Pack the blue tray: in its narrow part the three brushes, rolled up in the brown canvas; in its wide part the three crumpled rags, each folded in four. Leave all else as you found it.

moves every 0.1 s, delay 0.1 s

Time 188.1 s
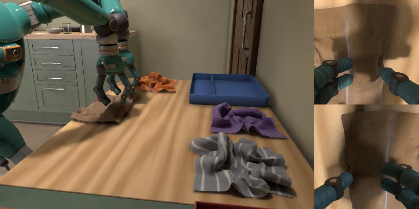C519 R464571452504600500401504516037t500473645i512526646m488526646e415481404 L469571484504600500599496484036t500527646i512474647m488474647e440486548

Rt500495500i500505500m500505500 Lt500505500i500495500m500495500
L500500500500500501500
R500501500500500501500t500495500i500505500m500505500 Lt500505500i500495500m500495500
hold
Rt500495500i500505500m500505500 Lt500505500i500495500m500495500
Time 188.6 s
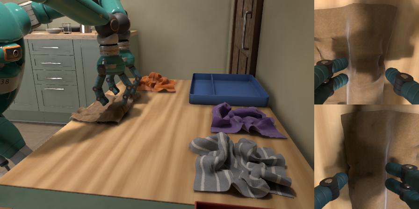C519 R464571452503600500401503516049t500466645i512532646m488532646e415482404 L469571484503600500599497484049t500534646i512468647m488468647e440486548

L500499500500500501500
R500499500500500501500t500495500i500505500m500505500 Lt500505500i500495500m500495500
Rm500504500
Rt500495500i500505500m500505500 L500500500500500501500t500505500i500495500m500495500
Rm500504500 Li500496500m500496500
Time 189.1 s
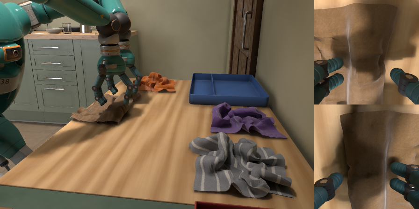C519 R464571452501600500401501516061t500460645i512539646m488538646e416482404 L469571484502600500599498484061t500540646i512462647m488462647e440486548

R500500500500500501500t500495500i500505500m500505500 Lt500505500i500495500m500495500
Rm500504500 Li500496500m500496500
R501501500 L499500500501500501500
hold
R500500500
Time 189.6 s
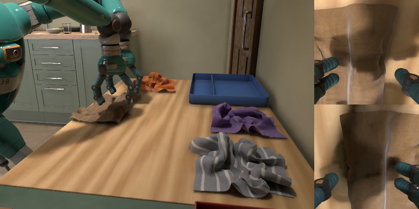C519 R464571452500600500401500516073t500454645i512544646m488544646e416482404 L469571484500600500599500484073t500546646i512456647m488456647e440487548

hold
hold
R500505500500500501500 L501505500
R500509500 L501510500
R500512500 L501512500500500501500
R500511500 L500511500
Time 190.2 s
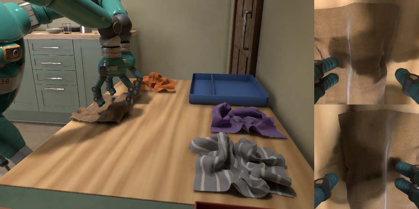C519 R464573452499600500401500516073t500454645i512544646m488545646e416484405 L469573484500600500599500484073t500546646i512456647m488456647e440488547

R500510500501500501500 L500511500
R500509500 L500510500
R500509500 L500509500500500501500
R500507500 L500507500
R500505500 L501505500
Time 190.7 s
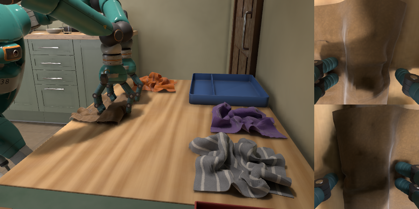C519 R464578452499600501401498516073t500454645i512544646m488545646e417488405 L469579484499600500599502484073t500546646i512456647m488456647e441492547

R500503500 L501503500
L500502500
hold
hold
Rt500501500i500499500m500499500
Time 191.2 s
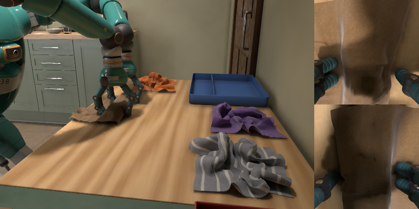C519 R464580452499600500401499516071t500455645i512544646m488544646e418488405 L469580484498600500599502484072t500545646i512456647m488456647e441493546

Rt500504500i500497500m500497500 Lt500496500i500503500m500503500
Rt500502500i500498500m500498500 Lt500498500i500502500m500502500
Rt500504500i500496500m500496500 Lt500496500i500503500m500503500
Lt500497500i500503500m500503500
R500501500t500504500i500497500 Li500502500m500502500
Rt500501500i500499500m500499500 Lt500493499i500505499m500505499
Rm500499500 Lt500498500i500502500m500502500
Rt500503500i500497500m500496500 Lt500494500i500505500m500505500
Ri500498500m500498500 Lt500499500i500501500m500501500
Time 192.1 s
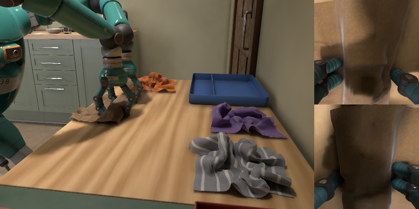C519 R464580452499600500401499516063t500460645i512540646m488540646e418489405 L469580484498600500599502484059t500538645i512461646m488461646e441493546

Rt500502500i500497500m500497500 Lt500494500i500504500m500504500
Rt500504500i500497500m500497500 Lt500502500i500501500m500501500
Rt500503500i500497500m500497500 Lt500499500i500503500m500503500
Rt500503500 Lt500496500i500503500m500503500
Rt500507499i500495500m500495500 Lt500491499i500506499m500506499
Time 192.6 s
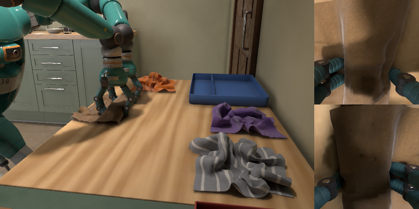C519 R464580452499600500401499516054t500464645i512536646m488536647e418489405 L469580484498600500599502484053t500535645i512465647m488465646e441493546

Rt500502500i500498500m500498500 L500501500t500489498i500508499m500507499
Rt500506499i500495499m500495499 Lt500493498i500506499
Rt500507499i500494499m500494499 Lt500496500
Ri500494499 Lt500497500i500502500m500504500
Rt500511498i500491499m500492499 Lt500498500m500503500
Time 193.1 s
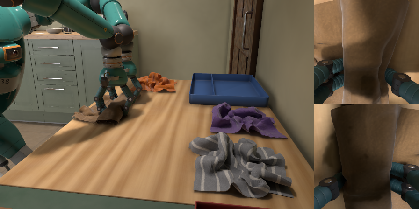C519 R464580452499600500401499516050t500466645i512534646m488533646e418489405 L469580484498600500599502484043t500529645i512470646m488468646e441493546

Rt500512498 L500500500t500501500
Ri500491499m500491499 Lt500497500m500502500
Ri500491499 Lt500491498i500505499m500506499
Rt500512498i500491499 Lt500487497i500508499m500509499
Rt500512497 Lt500488497
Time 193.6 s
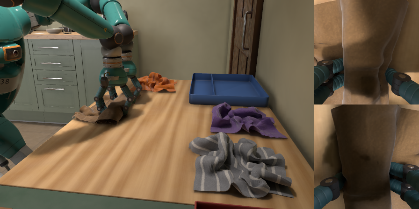C519 R464580452499600500401499516049t500467646i512534647m488533647e418489405 L469580484498600500599502484042t500529645i512470646m488469646e441493546

hold
Lt500488497i500508498
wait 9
R499499500499500496500e499492500 L499499500499500496500
R499498500499500492500 L499498500499500492500
R498497500499500490500 L498497500498500490500
